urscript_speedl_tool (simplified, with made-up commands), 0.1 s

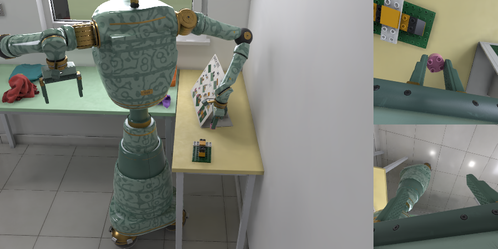R -432 706 1188, 1 100 0, -91 0 -42, 110. L 167 1124 1633, -20 98 0, -1 -1 100, 30. Base. Camera 1233, 1 57 82, 100 -2 0

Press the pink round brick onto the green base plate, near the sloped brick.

right: speedl(in_tool([0.000, 0.000, 0.000, 0.00, 0.00, 0.00]), a=5)
right: rq_move(0)
left: speedl(in_tool([0.156, -0.071, 0.066, -0.19, -0.01, 1.15]), a=5)
left: rq_move(255)
set_base([0.000, 0.000, 0.00])
